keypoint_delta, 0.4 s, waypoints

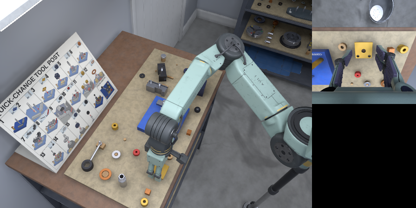R 23 849 368, 0 100 0, -44 0 -90, 64. Base. Camera 906, 1 80 60, 100 -1 0

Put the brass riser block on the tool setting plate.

R499515502500499500500499500
